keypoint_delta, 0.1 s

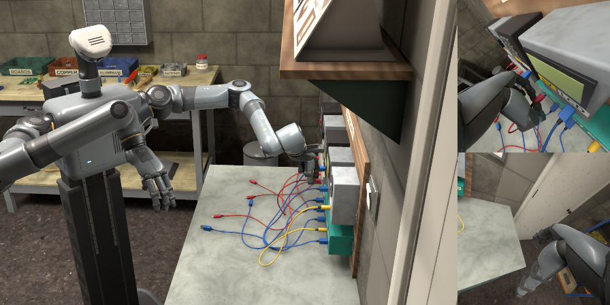R -210 661 1082, 0 100 0, 63 0 -78, 96, tips 17 -13 122, 29 106 123, 6 107 125, -18 107 121. L 254 809 1381, 13 98 -15, -38 -9 -92, 1, tips 28 -34 107, 25 -57 109, 6 -45 63, -14 -43 57. Base. Camera 1002, -1 45 89, 100 3 0

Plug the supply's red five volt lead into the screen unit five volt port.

R500500500 L505499498503500501503500501t501483492i499517488m500500500r500500500
